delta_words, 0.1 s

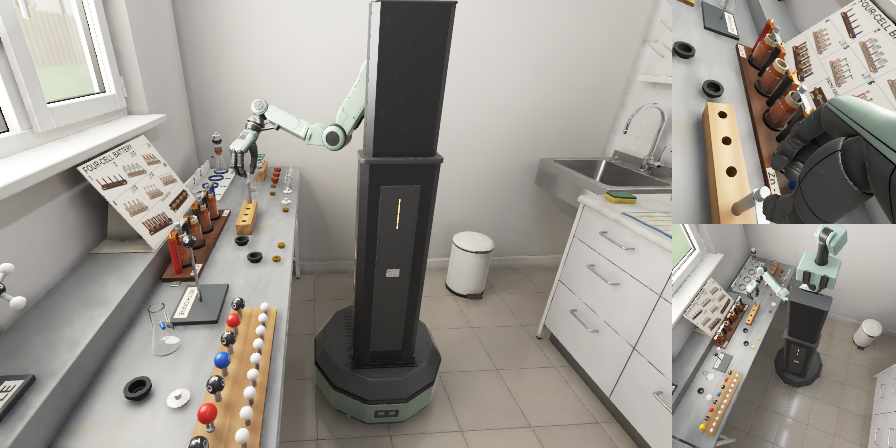R -360 442 1401, 0 100 0, -58 0 -82, 27, tips 20 33 149, 30 79 150, 8 79 150, -13 48 79. Base. Camera 627, 0 44 90, 100 -1 0

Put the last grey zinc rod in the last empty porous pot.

R right 1 down 3 near 1 tipaway 0t500500500i500500500m500500500r500500500 B500500500
